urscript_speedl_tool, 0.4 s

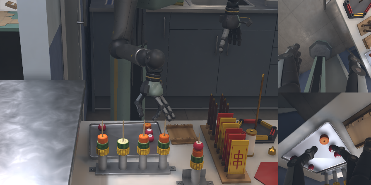R 54 788 1550, -10 97 -20, 89 0 -45, 38, tips 0 -29 145, 23 102 129, 0 27 147, -23 102 129. L 415 575 1839, 0 100 0, -57 0 -82, 126, tips 0 76 145, 23 -74 147, 0 -74 147, -23 -74 147. Base. Camera 855, 1 41 91, 100 -2 0

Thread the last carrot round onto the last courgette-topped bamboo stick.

speedl(in_tool([0.005, -0.001, 0.030, 0.00, 0.00, 0.00]), a=5) # right
rq_move(177) # right
set_thumb([0.000, 0.000, 0.000]) # right
set_index([0.000, 0.000, 0.000]) # right
set_middle([0.000, 0.000, 0.000]) # right
set_ring([0.000, 0.000, 0.000]) # right
speedl(in_tool([0.000, 0.000, 0.000, 0.00, 0.00, 0.00]), a=5) # left
rq_move(0) # left
set_thumb([0.000, 0.000, 0.000]) # left
set_index([0.000, 0.000, 0.000]) # left
set_middle([0.000, 0.000, 0.000]) # left
set_ring([0.000, 0.000, 0.000]) # left
set_base([0.000, 0.000, 0.000])
